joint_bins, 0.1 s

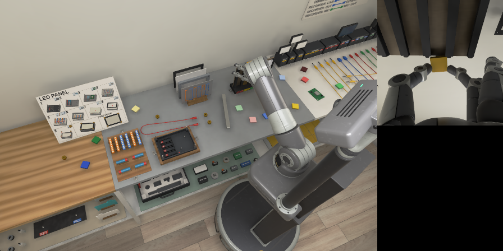R joints 3 54 -39 127 29 -113 -20, 628 -334 223, 95 -30 5, 29 95 4, 35, tips 0 -32 176, 30 111 168, 0 27 178, -30 106 171. Torso joints 795. Base. Camera -49 676 1334, 43 -33 -84, -62 -79 0

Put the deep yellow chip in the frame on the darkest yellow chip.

130 127 130 127 127 128 133 35 128 128 128 128 128 128 128 128 128 128 128 128 128 128 128 128
